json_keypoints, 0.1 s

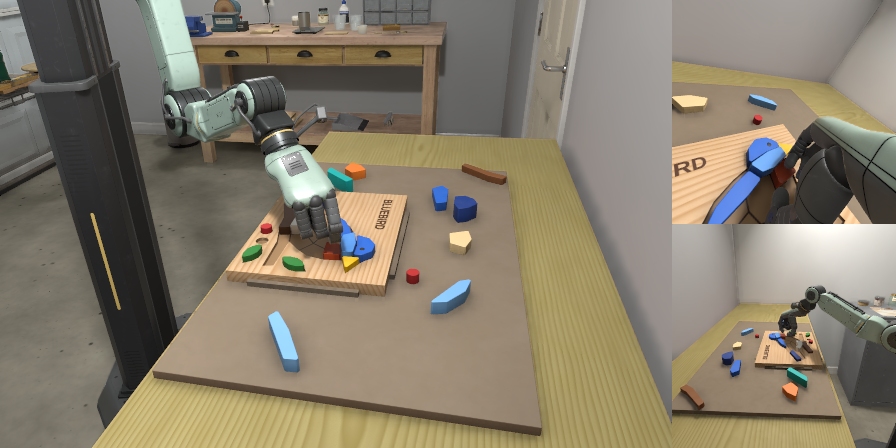R 414 -464 60, 17 3 -98, 31 -95 2, 17, tips 22 30 129, 23 82 131, 8 52 89, -13 49 80. Base. Camera 391 -1269 509, 5 88 -47, 100 -7 -4
{"arm": {"points": [393.5, -468.1, 177.8, 408.5, -446.5, 59.2, 420.1, -482.1, 60.1], "thumb": [22.0, 30.5, 129.0], "index": [22.8, 82.0, 130.9], "middle": [8.3, 51.9, 89.2], "ring": [-13.4, 48.8, 79.8]}, "base": [0.0, 0.0, 0.000]}

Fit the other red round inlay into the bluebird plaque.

{"arm": {"points": [437.7, -492.4, 179.4, 448.5, -473.5, 59.9, 458.1, -510.3, 61.0], "thumb": [21.9, 30.4, 129.0], "middle": [8.3, 51.9, 89.4], "ring": [-13.4, 48.8, 79.9]}, "base": [0.1, 0.0, 0.000]}
